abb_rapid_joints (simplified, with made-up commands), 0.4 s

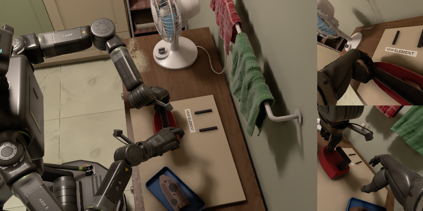R joints 86 63 -91 121 40 -38 54, 512 -170 158, 34 18 -92, 82 43 38, 80, tips 15 -1 125, 24 94 125, 6 94 125, -10 40 66, -22 39 59. L joints 90 10 -99 85 58 -103 126, 519 47 76, -1 0 -100, -63 -77 0, 21, tips 15 -29 124, 24 -65 125, 6 -64 125, -10 -40 62, -21 -40 56. Torso joints 286. Camera 422 -836 1343, 6 58 -82, 98 -19 -6
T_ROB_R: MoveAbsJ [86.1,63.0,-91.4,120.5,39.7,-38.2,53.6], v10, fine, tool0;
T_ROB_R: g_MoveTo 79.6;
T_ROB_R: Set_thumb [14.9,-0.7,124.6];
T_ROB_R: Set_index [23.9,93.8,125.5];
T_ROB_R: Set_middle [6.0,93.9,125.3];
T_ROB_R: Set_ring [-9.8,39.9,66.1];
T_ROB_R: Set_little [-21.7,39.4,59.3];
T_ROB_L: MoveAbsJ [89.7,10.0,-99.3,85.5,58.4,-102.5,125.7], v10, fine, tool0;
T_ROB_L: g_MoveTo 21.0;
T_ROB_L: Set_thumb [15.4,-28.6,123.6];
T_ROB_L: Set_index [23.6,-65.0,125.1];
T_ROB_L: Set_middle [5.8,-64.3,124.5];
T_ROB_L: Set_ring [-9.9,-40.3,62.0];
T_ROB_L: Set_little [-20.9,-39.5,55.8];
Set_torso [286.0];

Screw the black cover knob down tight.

T_ROB_R: Set_thumb [15.0,-0.6,124.6];
T_ROB_R: Set_index [23.9,94.0,125.4];
T_ROB_R: Set_middle [6.0,94.1,125.3];
T_ROB_R: Set_ring [-9.8,39.8,66.1];
T_ROB_R: Set_little [-21.6,39.5,59.4];
T_ROB_L: MoveAbsJ [93.5,24.3,-104.5,101.6,49.6,-72.9,90.2], v200, fine, tool0;
T_ROB_L: g_MoveTo 5.4;
T_ROB_L: Set_thumb [14.7,-33.7,122.6];
T_ROB_L: Set_index [23.3,-62.7,125.0];
T_ROB_L: Set_middle [5.8,-63.9,124.4];
T_ROB_L: Set_ring [-9.9,-41.3,58.8];
T_ROB_L: Set_little [-20.9,-40.5,53.8];
